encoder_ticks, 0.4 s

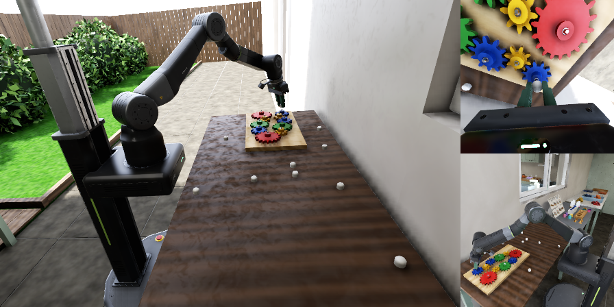R joints -48 65 47 -5 54 19, 619 494 82, 22 14 -97, -52 85 0, 20. Torso joints 462. Base. Camera 442 -816 490, -8 89 -46, 100 4 -8
1507,2786,2585,1994,2659,2261,20,462,0,0,2048

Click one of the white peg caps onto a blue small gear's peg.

1508,2792,2588,1997,2649,2258,0,462,0,0,2048
